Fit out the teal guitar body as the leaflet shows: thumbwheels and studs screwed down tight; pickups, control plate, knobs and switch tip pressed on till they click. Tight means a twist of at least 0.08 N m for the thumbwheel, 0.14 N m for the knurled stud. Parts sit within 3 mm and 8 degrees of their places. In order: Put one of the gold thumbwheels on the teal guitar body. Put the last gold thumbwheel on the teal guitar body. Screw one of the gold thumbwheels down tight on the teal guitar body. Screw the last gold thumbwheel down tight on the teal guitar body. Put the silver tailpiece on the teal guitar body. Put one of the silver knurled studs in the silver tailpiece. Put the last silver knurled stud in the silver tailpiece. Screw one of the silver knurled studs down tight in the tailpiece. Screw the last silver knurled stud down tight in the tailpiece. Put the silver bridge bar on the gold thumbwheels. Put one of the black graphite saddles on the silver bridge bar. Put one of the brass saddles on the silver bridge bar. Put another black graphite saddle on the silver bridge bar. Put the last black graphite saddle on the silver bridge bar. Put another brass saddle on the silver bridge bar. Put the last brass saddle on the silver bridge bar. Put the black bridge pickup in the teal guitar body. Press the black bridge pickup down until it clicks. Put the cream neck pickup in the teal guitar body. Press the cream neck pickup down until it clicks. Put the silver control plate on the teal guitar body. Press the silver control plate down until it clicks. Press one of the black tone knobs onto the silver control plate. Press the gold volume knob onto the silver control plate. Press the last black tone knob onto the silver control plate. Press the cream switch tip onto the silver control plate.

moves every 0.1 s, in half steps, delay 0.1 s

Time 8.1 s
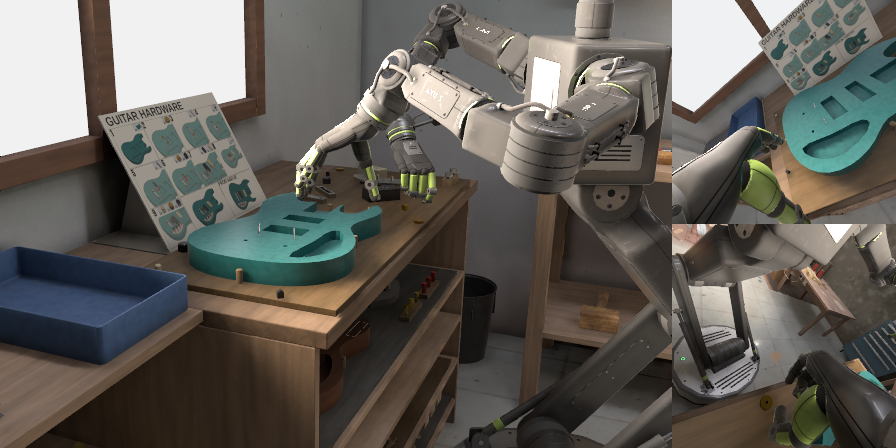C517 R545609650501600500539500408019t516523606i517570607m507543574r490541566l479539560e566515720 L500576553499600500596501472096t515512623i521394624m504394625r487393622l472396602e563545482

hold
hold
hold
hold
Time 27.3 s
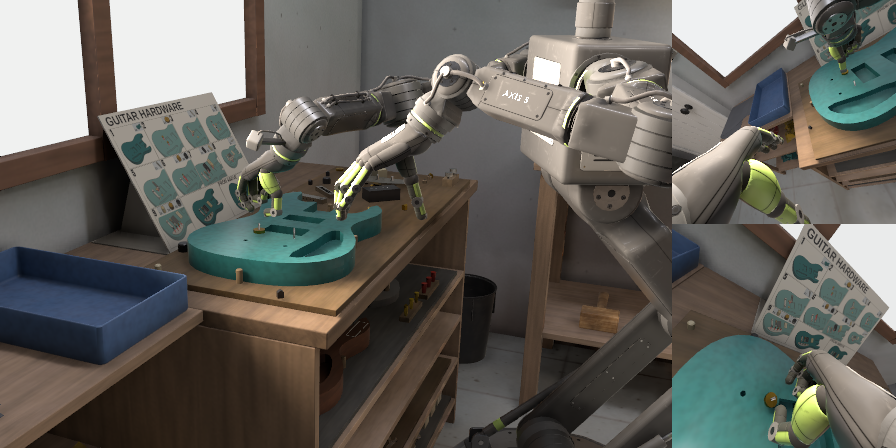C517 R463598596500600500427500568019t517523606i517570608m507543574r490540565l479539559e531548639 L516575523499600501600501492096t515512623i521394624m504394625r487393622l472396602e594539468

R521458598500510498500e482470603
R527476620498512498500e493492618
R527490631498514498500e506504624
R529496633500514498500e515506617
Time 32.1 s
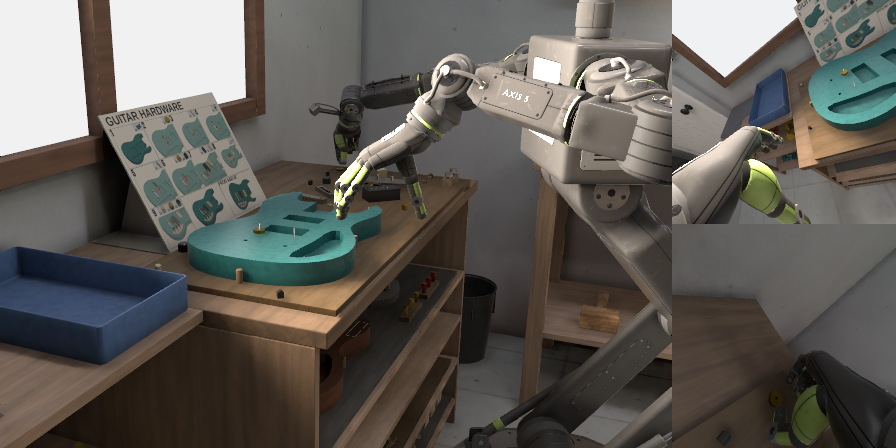C517 R503618780500600500487500599019t517523606i517570608m507543574r490540566l479539559e575549726 L516575524499600500600501492096t515512623i521394624m504394625r487393622l472396602e594539468

R502522498
R502512498
R502504498
hold
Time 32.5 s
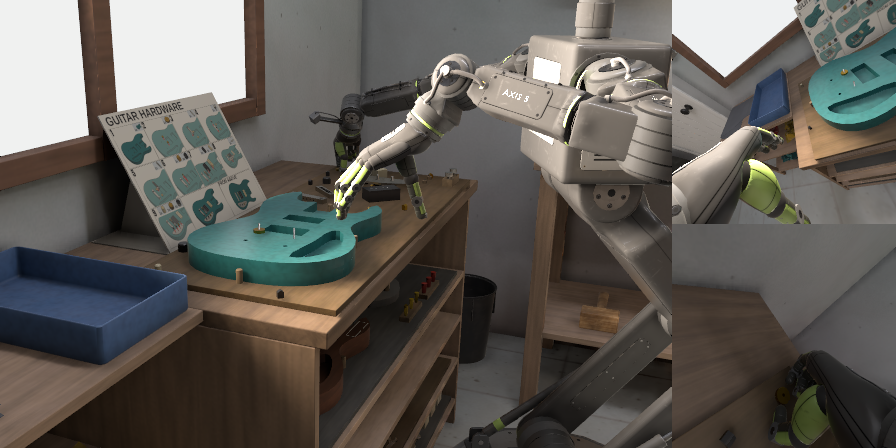C517 R503622780500600500487500599019t517523606i517570607m507543574r490540566l479539559e574551725 L516575524499600500600501492096t515512623i521394624m504394625r487393622l472396602e594539468

hold
Rt501505500i501495500
hold
R500498498
Rt500502500i500496501
Ri500496501
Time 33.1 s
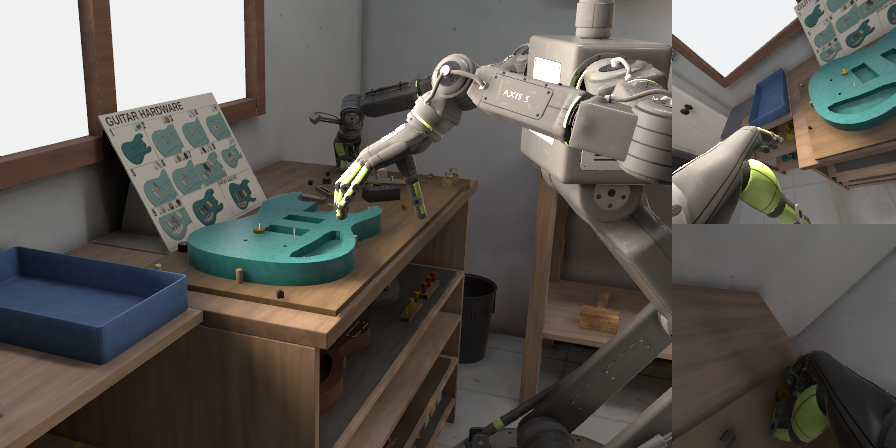C517 R503622780500600500487500599012t518528606i518566607m507543574r490540566l479539559e574551725 L516575524499600500600501492096t515512623i521394624m504394625r487393622l472396602e594539468

Rt500502500i500496500
Rt500503500i500495500
Rt500504500i500495500
Rt500501499i500499499
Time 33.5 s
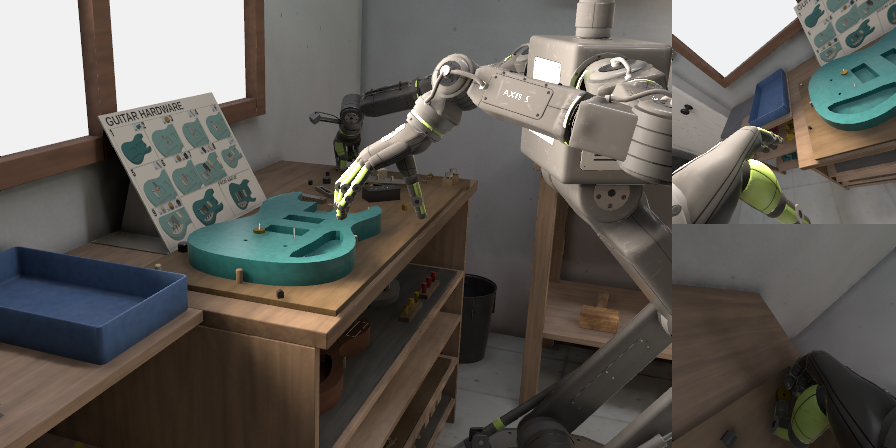C517 R503622780500600500487500599008t517530607i518561608m507543574r490540566l479539559e574551725 L516575524499600500600501492096t515512623i521394624m504394625r487393622l472396602e594539468

Rt501503498i501497498m500500497r500500497l500500498
L503498494500498500500
R502494498t501504499i501495499m500500497r500500497l501500497 L503498474500494500500
R502490498t500503499m500500497r500500497l501501497 L503498450500490500500
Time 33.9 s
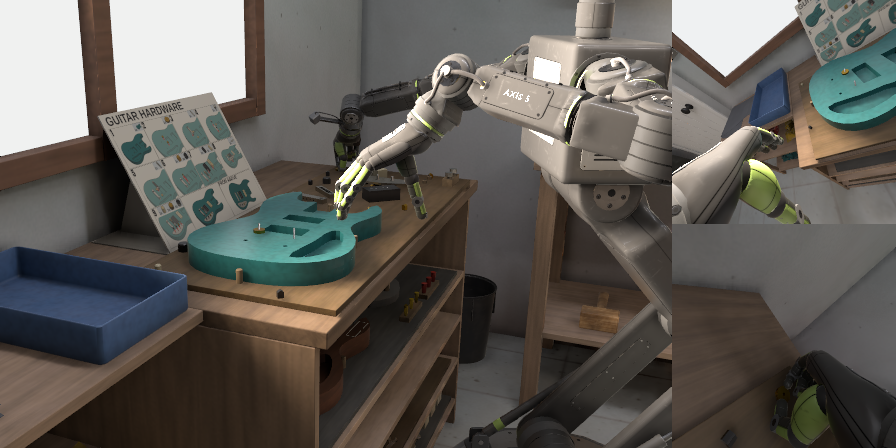C517 R503622779500600500486500599007t518531606i518562608m507543571r490540563l479539557e574551725 L516575522499600500600501494096t515512623i521394624m504394625r487393622l472396602e596538467

R502484500m500500497 L504500420500484500500
R502476500m500500497r500500497l500500498 L507500398500480500500
R502468498i500495497m500500497r500500497l500500498 L507498398500480500500
R502458498 L505498414500484500500
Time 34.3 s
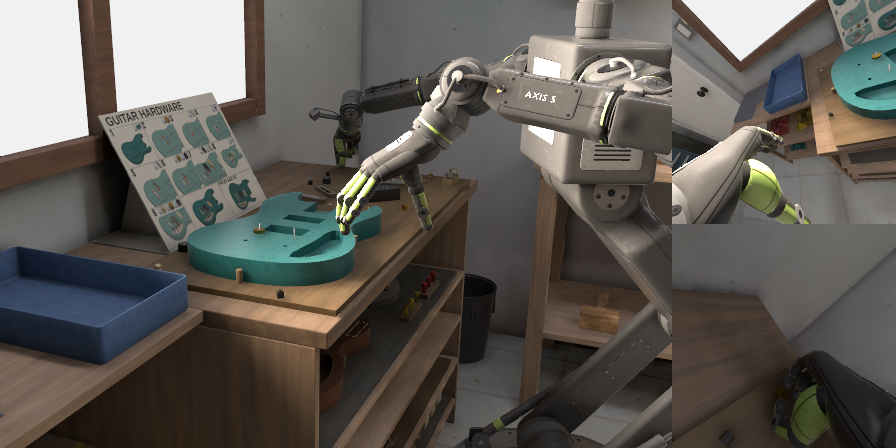C517 R503618779500600500487500599007t518531607i518562609m507544568r490540560l479539554e575549726 L516575503499600500600501508096t515512623i521394624m504394625r487393622l472396602e607535466

R502444500t499503498i501495497m500500497r500501498l500501498 L504500440500488500500
R502428498 L503500462498492500500
R500420488500498500500 L502498482
R498418471500496498500m500501499r499501499l500501499
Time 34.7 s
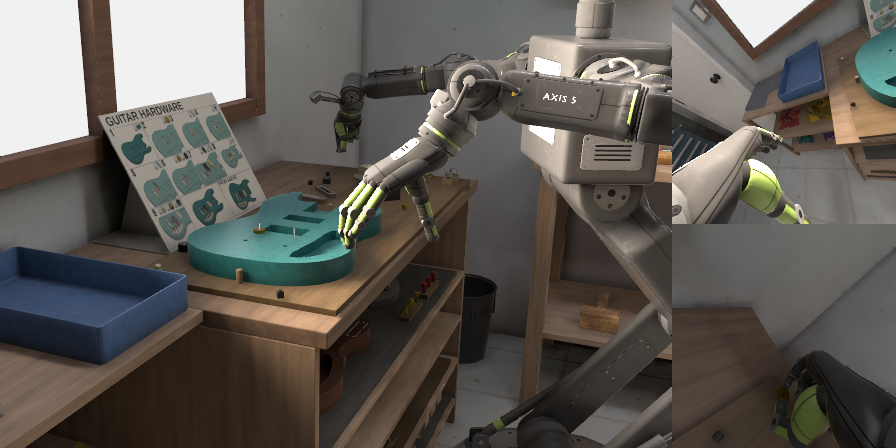C517 R503604778500600500486500599007t518531607i518562608m507544565r490541558l479540552e578544728 L516575494500600500599500514096t515512623i521394624m504394625r487393622l472396602e611533466

R494430439500490498500
R490446406500486500500e525478511
R488470379500482500500e517482508
R487486367498480500500
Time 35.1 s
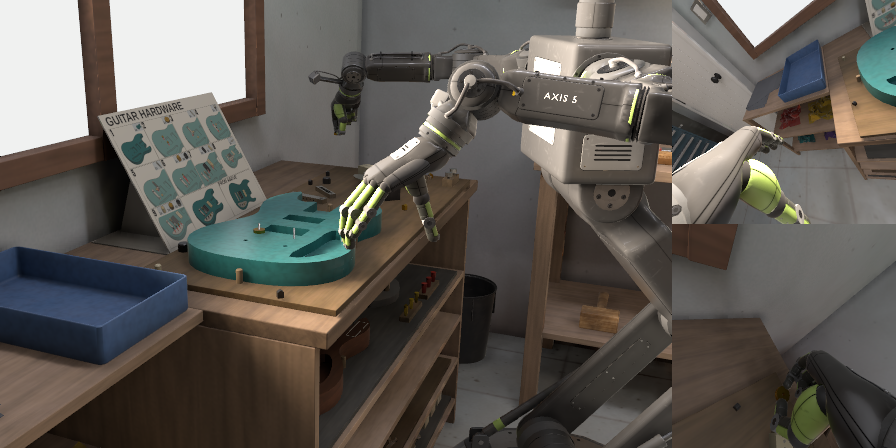C517 R500592760500600501477499597007t518531607i518562608m507545564r490542557l478541552e583540730 L517575493500600500599500514096t515512623i521394624m504394625r487393622l472396602e611533466

R486496363498478500500
R486500363498478500500
R484502361498478498500
R484500361498478498500
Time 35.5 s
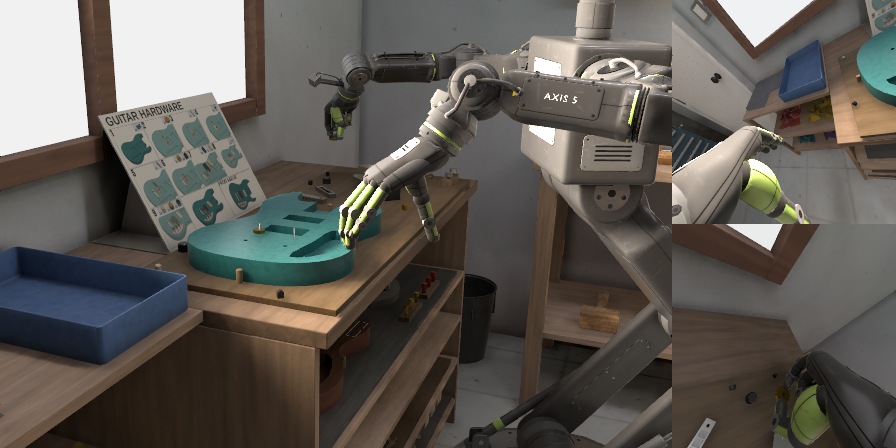C517 R497592731500600500461500592007t518531607i518562608m507545564r490542557l478541552e581541729 L517575493500600500599500514096t515512623i521394624m504394625r487393622l472396602e611533466

R484500361498478500500
R486500363498478500500
R486500363498478500500e440508468
R486500363498478500500e435506461
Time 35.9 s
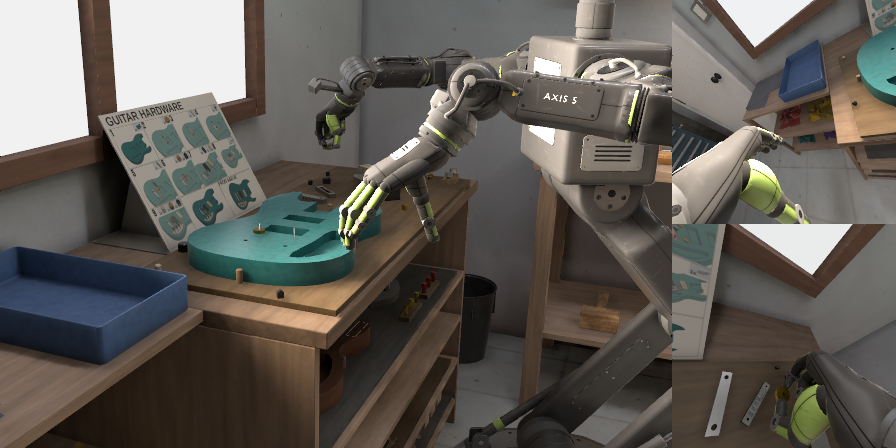C517 R493592701500600500447501585007t518531606i518562608m507545564r490542557l478541552e570544724 L516575493500600500599500514096t515512623i521394624m504394625r487393622l472396602e611533466

R484498363500478500500
R485498365500478500500
R485498365498478500500
R485498365498480500500e428506430
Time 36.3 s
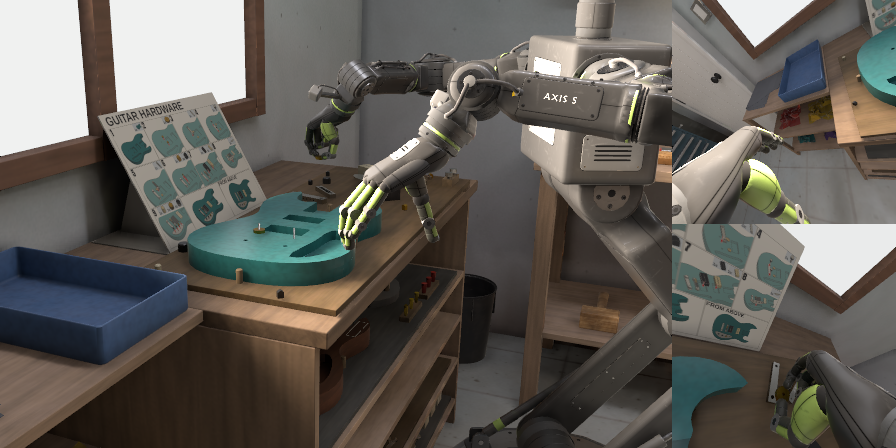C517 R489592671500600499434501575007t518531606i518562608m507545564r490542557l478541552e554547713 L516575493500600500599500514096t515512623i521394624m504394625r487393622l472396602e611533466

R487498365500480500500
R487498365500478500500
R487498365498478500500
R485498367498478500500e448504404
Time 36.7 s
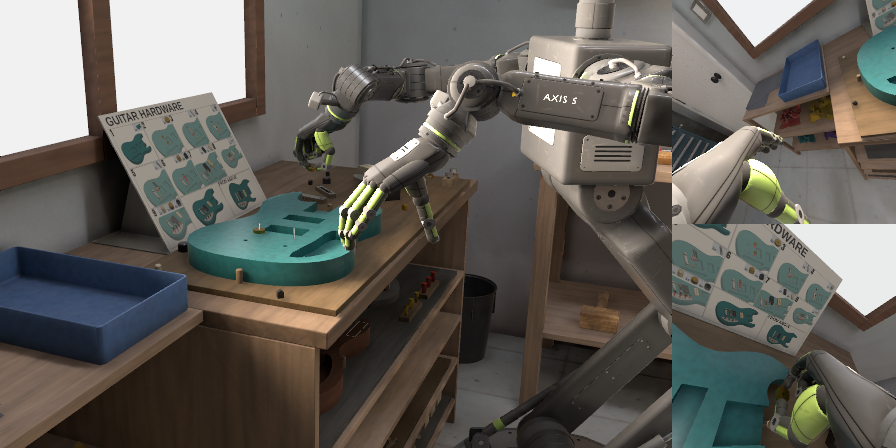C517 R486592641501600499423501563007t518531606i518562608m507545564r490542557l478541552e540549694 L516575493500600500599500514096t515512623i521394624m504394625r487393622l472396602e611533466

R485498367500478500500e453496399
R487498367500478502500e461498396
R487500365498478502500t499502499r500501500e470498393
R487502367498480502500e478494392
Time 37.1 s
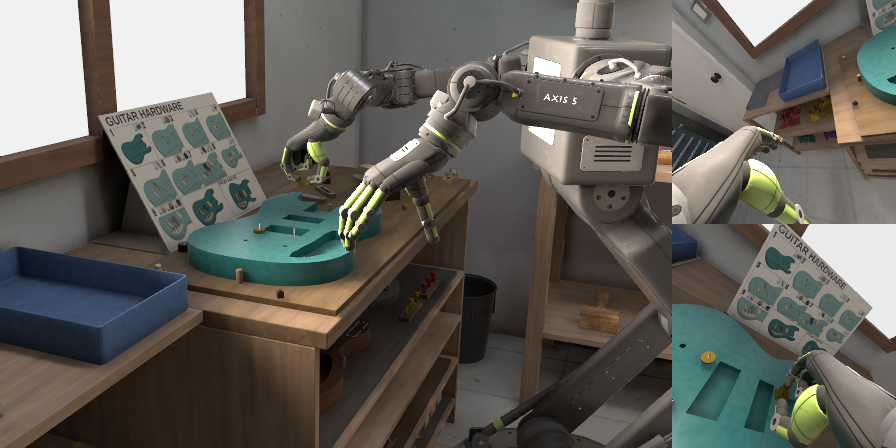C517 R482592612501600499413502550007t518531607i518562608m507545564r490542557l478541552e531548672 L516575493500600500599500514096t515512623i521394624m504394625r487393622l472396602e611533466

R486512373498480502500
R489522386500482502500
R494536427500488502500
R498544467498494502500
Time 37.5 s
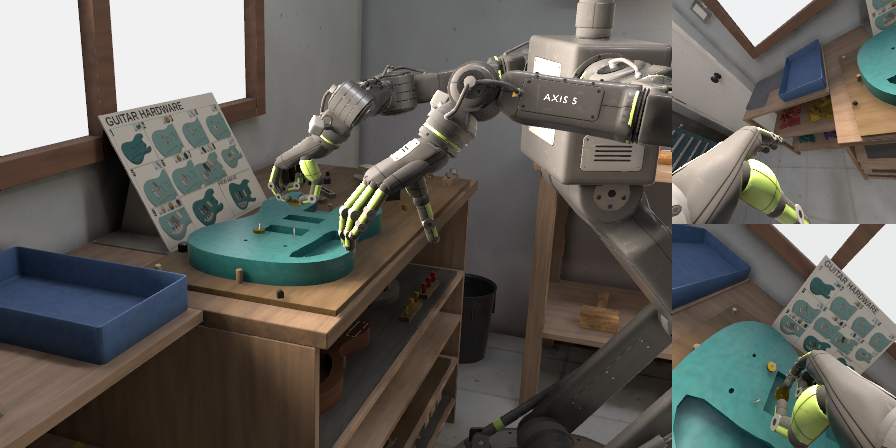C517 R480597588501600500408501539007t518531607i518562608m507545564r490543557l478541552e529549651 L516576493500600500599500514096t515512623i521394624m504394625r487393622l472396602e611533466

R499538496
R500524502
R501510504
hold
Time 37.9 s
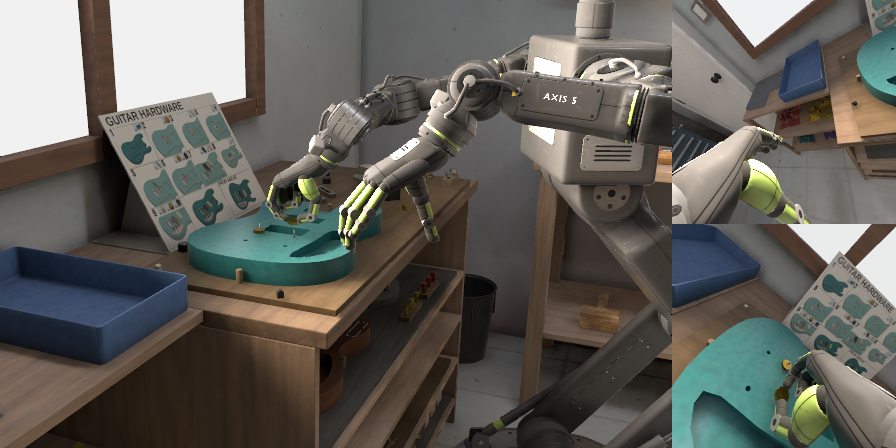C517 R479604587501600499408501538007t518531607i518562608m507545564r490543557l478541552e530553650 L516575493500600500599500514096t515512623i521394624m504394625r487393622l472396602e611533466

hold
hold
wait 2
R501498504
R501498506
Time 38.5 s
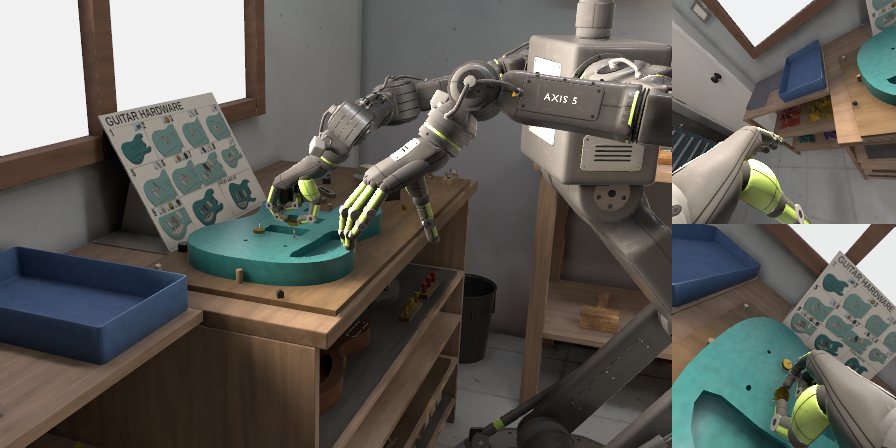C517 R479604587501600498408501538007t518531607i518562608m507545564r490543557l478541552e530553651 L516575493500600500599500514096t515512623i521394624m504394625r487393622l472396602e611533466

hold
hold
hold
R503498504499500490500
R503498504496500481500
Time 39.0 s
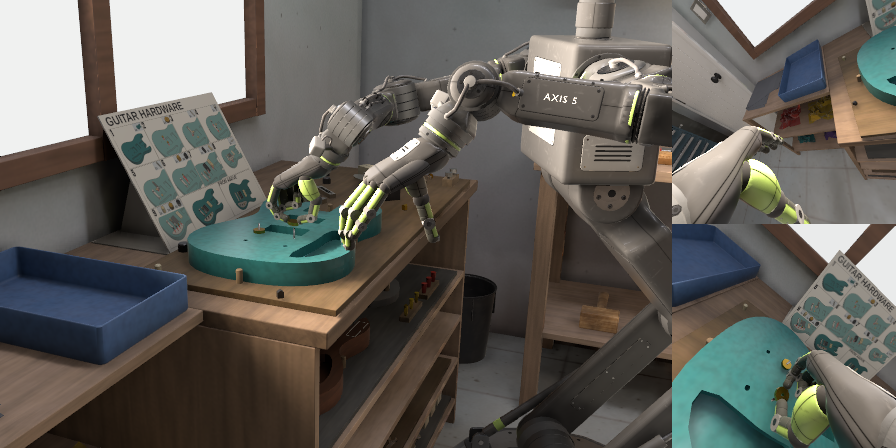C517 R479604588502600498408502538007t518531607i518562608m507545564r490543557l478541552e530553651 L516575493500600500599500514096t515512623i521394624m504394625r487393622l472396602e611533466

R501498504
R502498502499498496500
hold
hold
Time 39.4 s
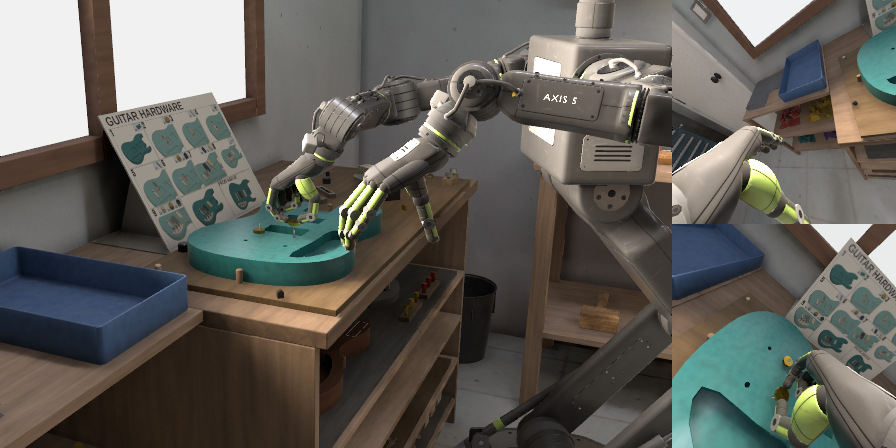C517 R480604588510599497408510537007t518531607i518562608m507545564r490543557l478541552e530553651 L516575493500600500599500514096t515512623i521394624m504394625r487393622l472396602e611533466

R500498502
R500502502
R502504502500500498500
R502504502
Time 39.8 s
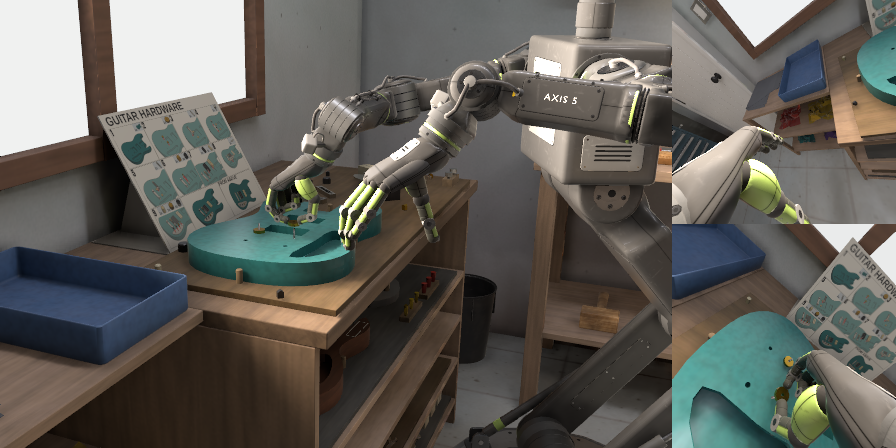C517 R480605588510599497408511537007t518531607i518562608m507545564r490543557l478541552e530553651 L516575493500600500599500514096t515512623i521394624m504394625r487393622l472396602e611533466

R502502502
R502502502
R502502502
R502504502
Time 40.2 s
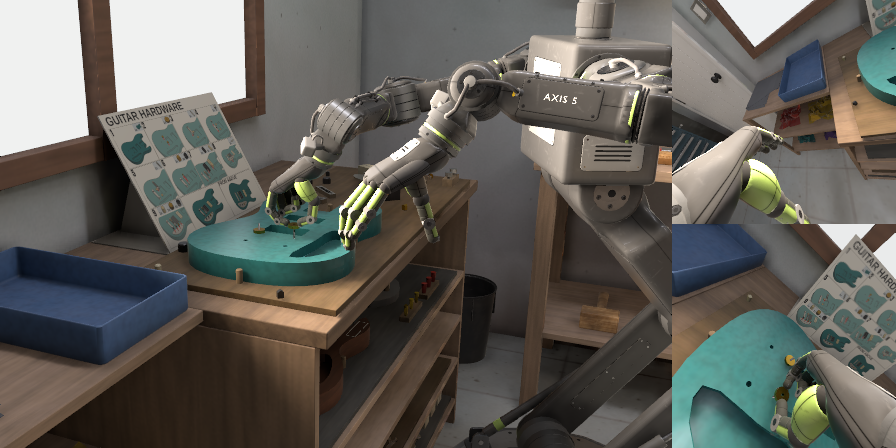C517 R480606588511599497408511537007t518531607i518562608m507545564r490543557l478541552e530553651 L516575493500600500599500514096t515512623i521394624m504394625r487393622l472396602e611533466

R502504502
R502504502
hold
R502504502
hold
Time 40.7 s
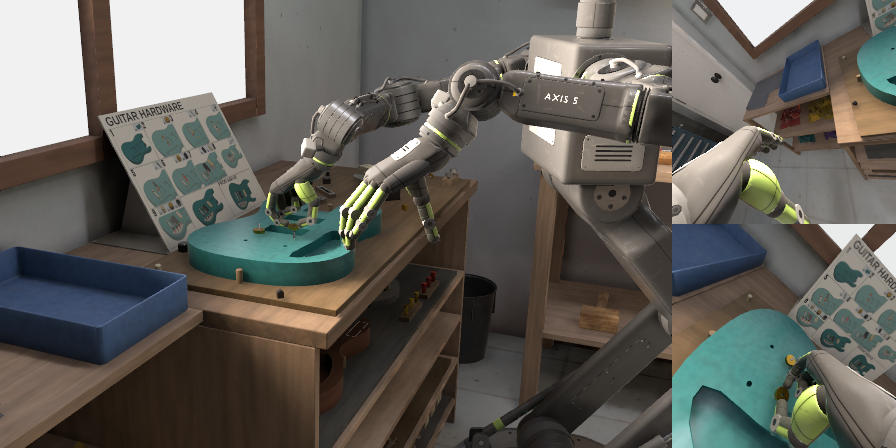C517 R480606588510599497408511537008t518530607i518561608m507545564r490543557l478541552e530554650 L517575493500600500599500514096t515512623i521394624m504394625r487393622l472396602e611533466

hold
R502498502
R502492502e498490500
R502488502
R502486502
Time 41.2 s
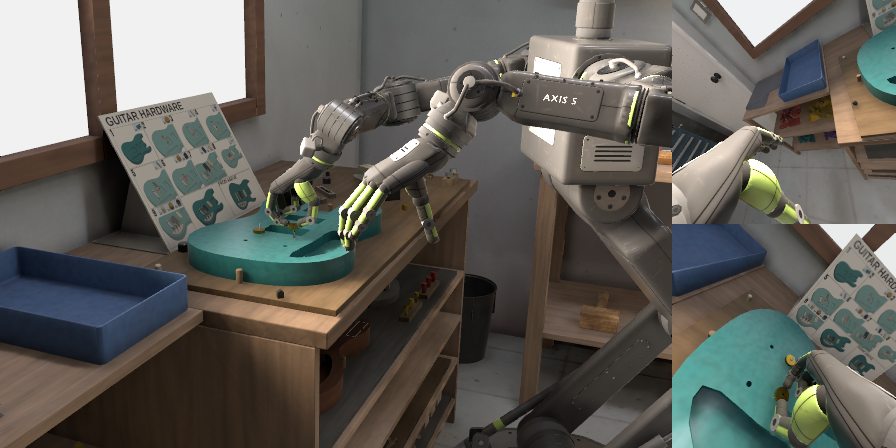C517 R479605588511599497408511537008t518530607i518561608m507545564r490543557l478541552e530552651 L516576493500600500599500514096t515512623i521394624m504394625r487393622l472396602e611533466

hold
R504496503
hold
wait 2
R502500502
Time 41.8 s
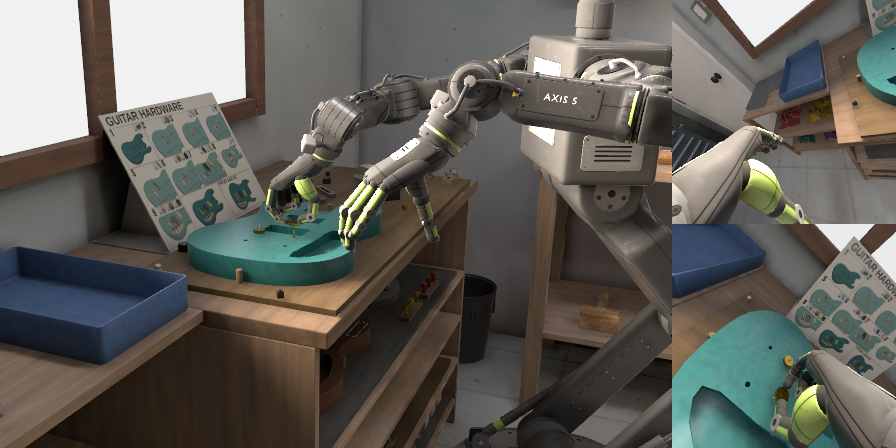C517 R480604588511599497408511537008t518530607i518561608m507545564r490543557l478541552e530552651 L516575493500600500599500514096t515512623i521394624m504394625r487393622l472396602e611533466

R502502502
R502504502
R502502502
R502502502
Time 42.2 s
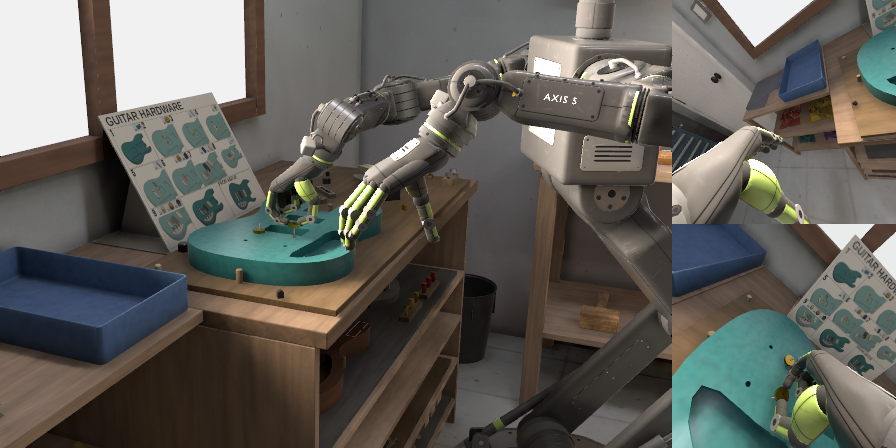C517 R480605588511599497408511537008t518530607i518561608m507545564r490543557l478541552e530553651 L516575493500600500599500514096t515512623i521394624m504394625r487393622l472396602e611533466

R502502502
R502504502
R502504502
R500506502
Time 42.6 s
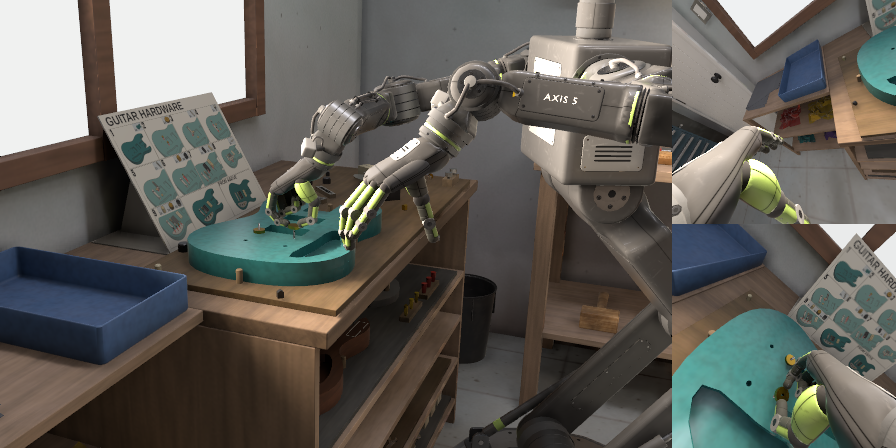C517 R480606588510599497408511537008t518530607i518561608m507545564r490543557l478541552e530553651 L517575493500600500599500514096t515512623i521394624m504394625r487393622l472396602e611533466

hold
hold
hold
hold
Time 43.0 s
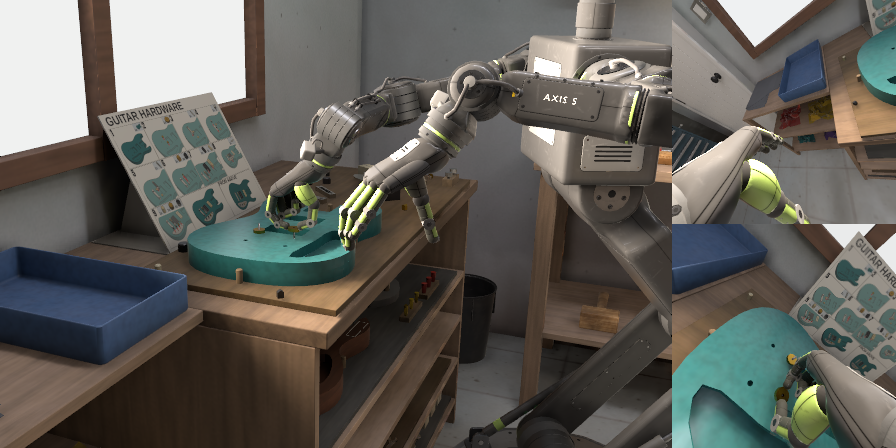C517 R480607588511599497408511537008t518530607i518561608m507545564r490543557l478541552e530554650 L516575493500600500599500514096t515512623i521394624m504394625r487393622l472396602e611533466

R502504502
R502510502
R502514502
R502512502
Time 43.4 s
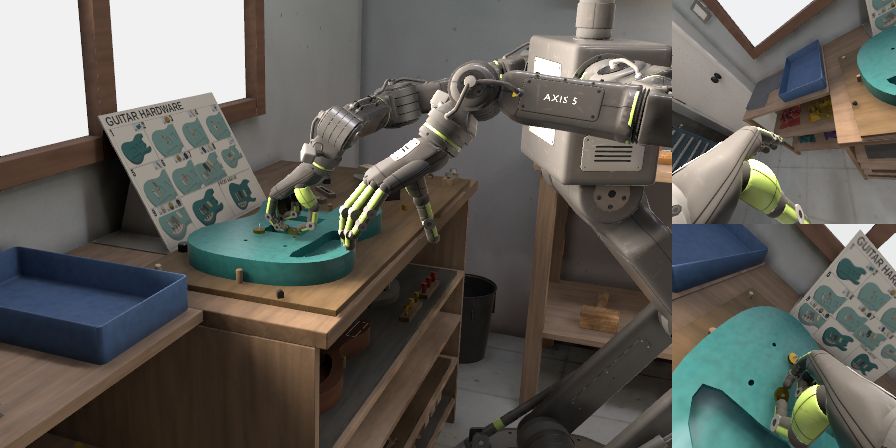C517 R480609588511599497408511537008t518530607i518561608m507545564r490543557l478541552e531555650 L516575493500600500599500514096t515512623i521394624m504394625r487393622l472396602e611533466

R502510502
Rt500504497i501495498
R501504504
hold
hold
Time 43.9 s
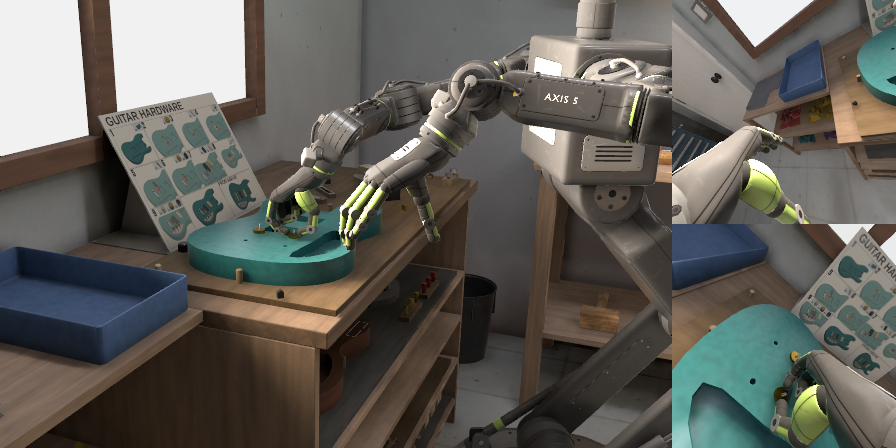C517 R480610588510599497408511537007t518530607i518561608m507545564r490543557l478541552e531555650 L517575493500600500599500514096t515512623i521394624m504394625r487393622l472396602e611533466

R504504503505530509500
R506504501508560519500
R506504501506570515500e510494427
R504504501503566504500e512482427
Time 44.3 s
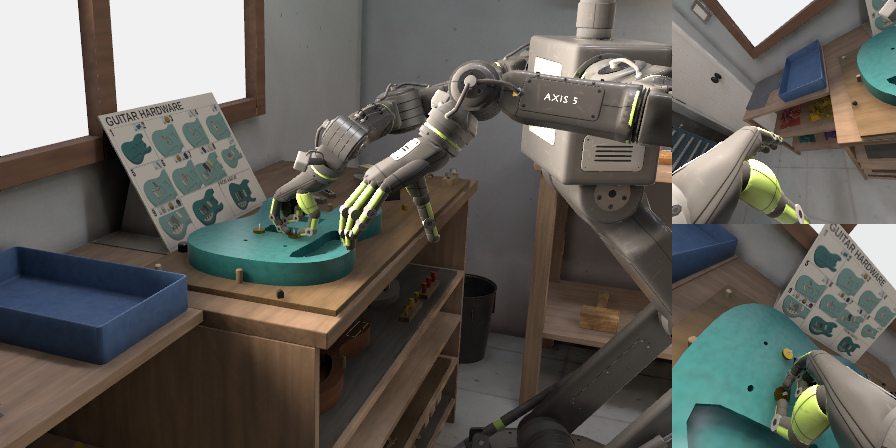C517 R480610588501600499425502566007t517531606i518562608m507545564r490543557l478541552e532555641 L517575493500600500599500514096t515512623i521394624m504394625r487393622l472396602e611533466

R504504503502542500500
R504504503500516500500
R501504504
hold
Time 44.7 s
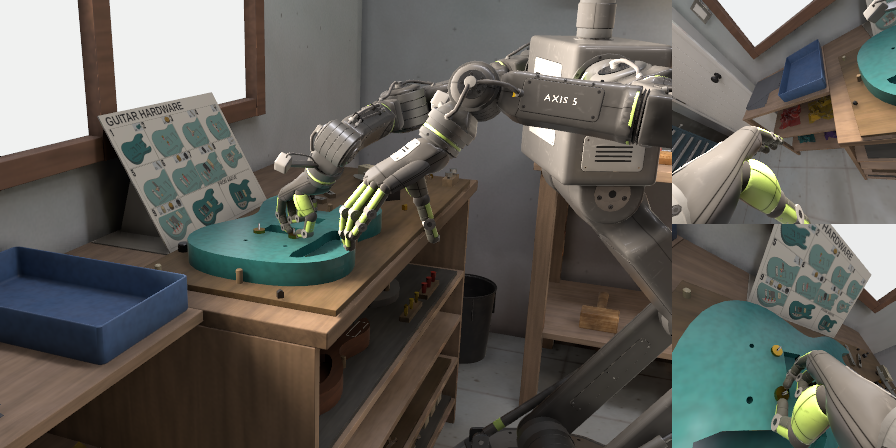C517 R480610588500600499439501579007t517531606i518562608m507545564r490543557l478541552e533554635 L517575493500600500599500514096t515512623i521394624m504394625r487393622l472396602e611533466

Rt500502499i500495498
R502500502t500501500i500498500
R502498502t500499500i500501500
Rt500496500i500503500
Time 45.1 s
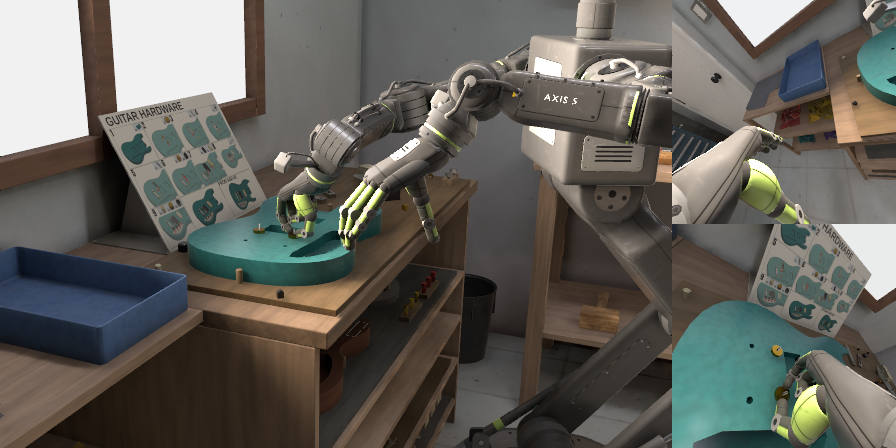C517 R480610588501600499439501579007t517531606i518562608m507545564r490543557l478541552e533554635 L516575493500600500599500514096t515512623i521394624m504394625r487393622l472396602e611533466

Rt500495500i500505500
R502498502i500505500m500500502r500499501l500499501
Rm500499505r500498504l501498503
R502494502i499501499m500500506r500499504l501498506
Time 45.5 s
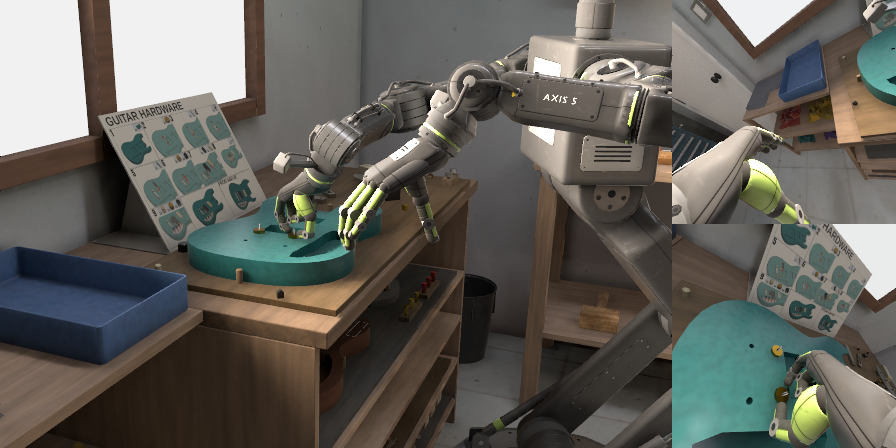C517 R480610588501600499439501579015t517526606i518567608m507544566r490541559l478540553e533554635 L516575493500600500599500514096t515512623i521394624m504394625r487393622l472396602e611533466

R502486502m500500506r500499503
R502474502m500500505r500500502
R502458502r500500502l500500502e492468497
R502448500r500500502l500500502e492456499
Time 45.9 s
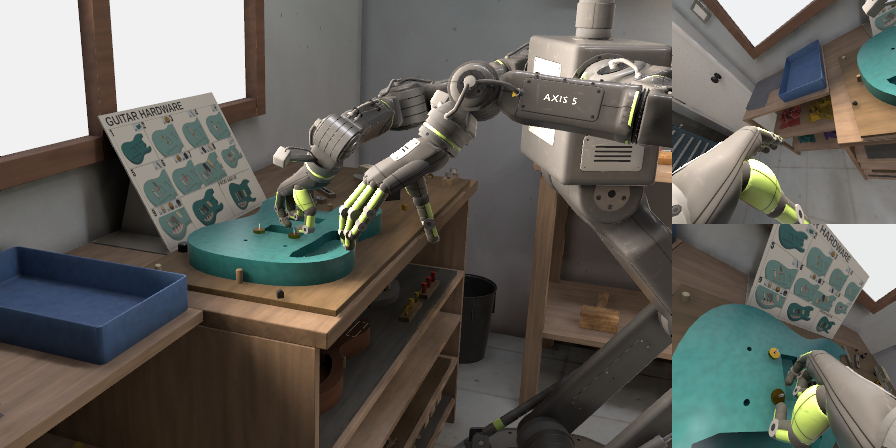C517 R480605588501600499439501579014t517526606i517567607m507544573r490541562l479539558e532550636 L516575493500600500599500514096t515512623i521394624m504394625r487393622l472396602e611533466

R504450503r500500502e492460499
R504458503r500500502
R502470502m499500501r500500502
R502480502
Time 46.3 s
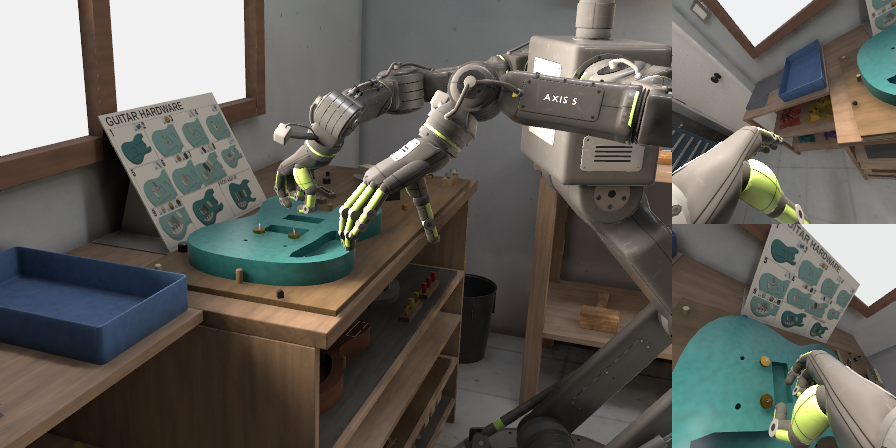C517 R480597588501600499439501579014t517526606i517567607m507544574r490541565l478539559e531544636 L517575493500600500599500514096t515512623i521394624m504394625r487393622l472396602e611533466

R502490502
hold
hold
hold
B502503500
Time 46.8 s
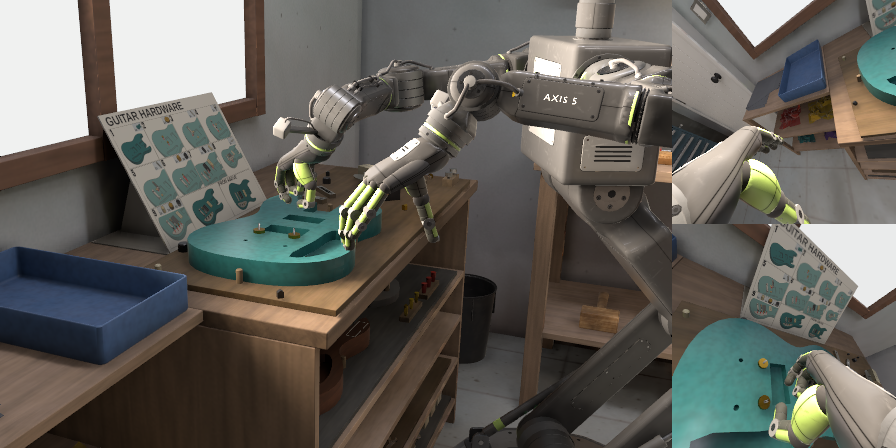C517 R480596588501600499439501579014t517526606i517568608m506544574r490541566l479539559e531544636 L516575493500600500599500514096t515512623i521394624m504394625r487393622l472396602e611533466

B506513500
B513526500
L499504492502500500500 B519537500
B522543501
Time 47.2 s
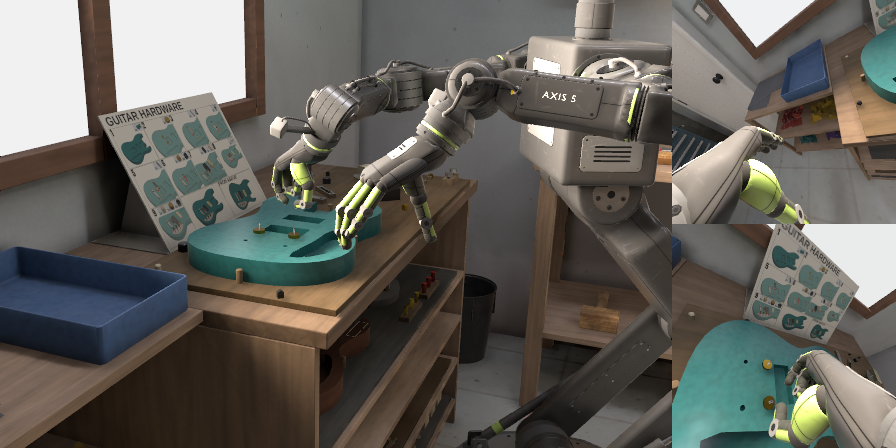C517 R477595582500600499439501579014t517526606i517568608m506544574r490541566l479539559e526544626 L514574487499600499599501514096t515512623i521394624m504394625r487393622l472396602e606533456

B521543501
B519538500
B514528500
B507515500
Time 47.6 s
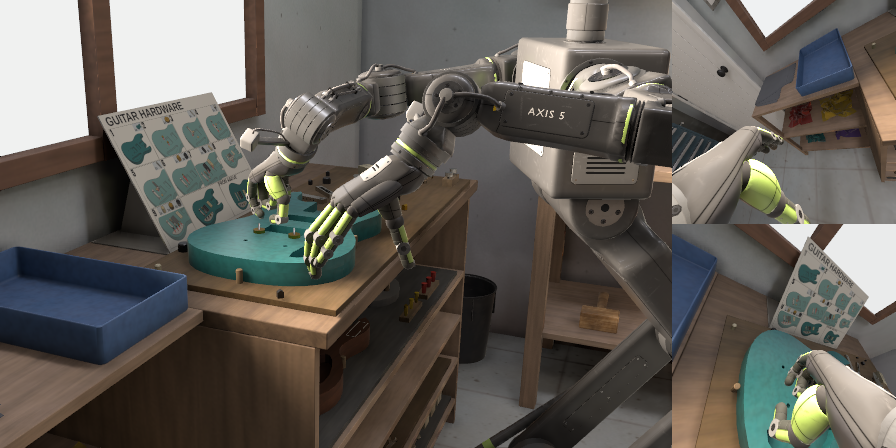C517 R468596561501600500438501579014t517526606i517568608m506544574r490541566l479539559e518544610 L504576467500600501599500514096t515512623i521394624m504394625r487393622l472396602e599533440

hold
hold
hold
hold
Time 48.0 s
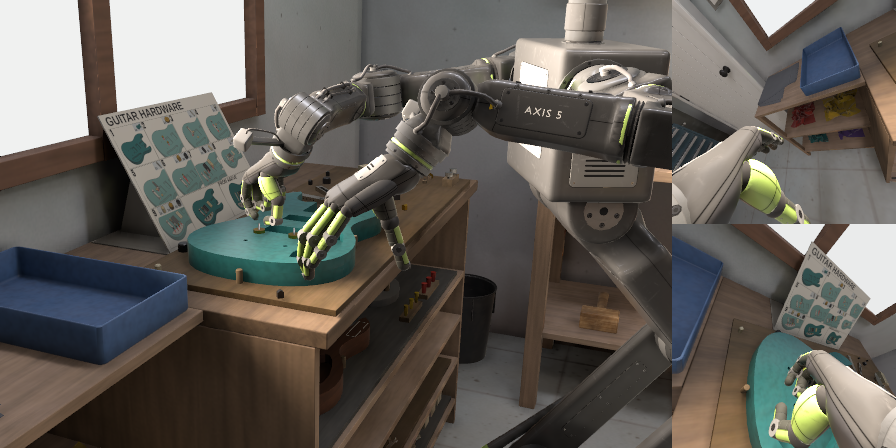C517 R467595561501600499439501579014t517526606i517568608m506544574r490541566l479539559e518544610 L504575467499600500599501514096t515512623i521394624m504394625r487393622l472396602e599533439

hold
L500500498
hold
hold
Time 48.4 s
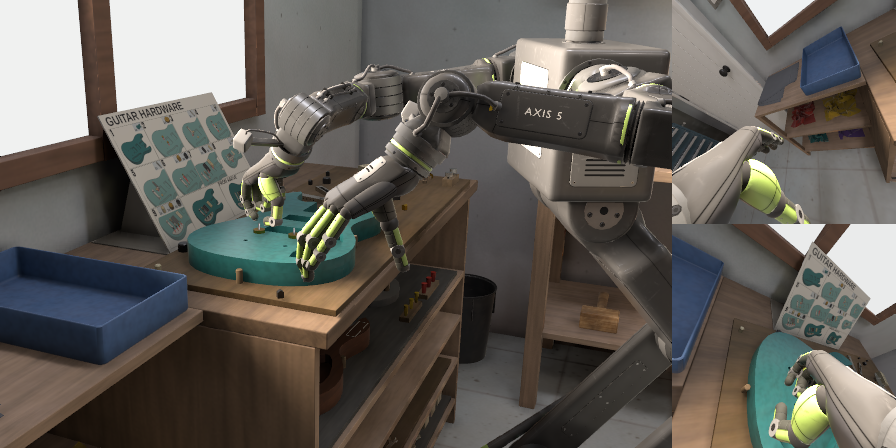C517 R467596560501600499438501579014t517526606i517568608m506544574r490541566l479539559e518544609 L504576465500600500599500514096t515512623i521394624m504394625r487393622l472396602e599533439

hold
R502496502500498500500t500501500
R501492506500486500500
R500488514500470500500
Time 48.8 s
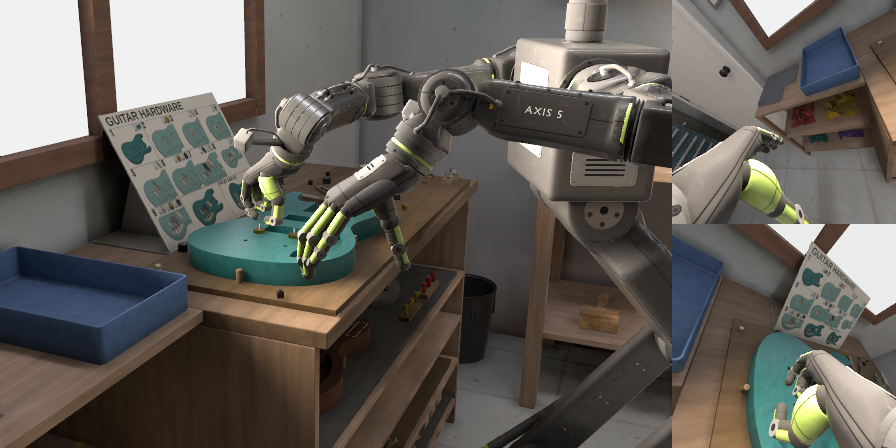C517 R467595560501600499437501578014t517526606i517568608m506544574r490541566l479539559e518543611 L504575466499600500599501514096t515512623i521394624m504394625r487393622l472396602e599533439

R497486524500452500500
R496488530500436500500
R498492534498428500500e495490602
R498494534498424500500e501492601
